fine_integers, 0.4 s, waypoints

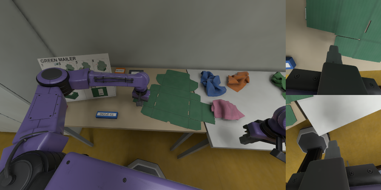R 352 -394 128, 0 -1 -100, -5 -100 1, 0. L 482 112 57, 0 0 -100, -8 -100 0, 0. Base. Head 13 52. Camera 124 17 617, 60 14 -78, 23 -97 0
35163,-39440,12817,31338,-835,-69,0,48232,11190,5676,31371,-1276,38,0,0,0,0,2325,9006

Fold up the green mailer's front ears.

41015,-32464,6687,31331,-1242,-6,0,47858,12652,895,31404,-1368,37,44,-14,0,5,2319,9004
